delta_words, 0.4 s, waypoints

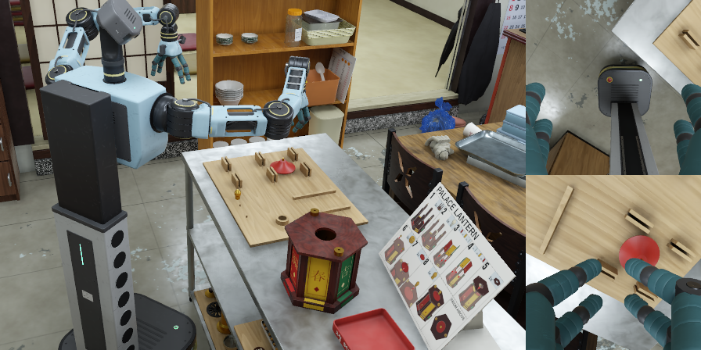R 150 886 1824, -1 100 -1, -81 0 59, 19, tips 18 -18 131, 19 18 131, -19 18 131, -19 -18 131. L -303 772 1970, 0 100 0, 87 0 -49, 112, tips 19 66 131, 19 -66 131, -19 -66 131, -19 66 131. Base. Camera 1126, 2 52 86, 100 -5 0

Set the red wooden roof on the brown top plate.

R left 14 down 70 away 83 ccw 9 open 1t500500500i500500500m500500500r500500500 L right 0 tipaway 0 B500500500
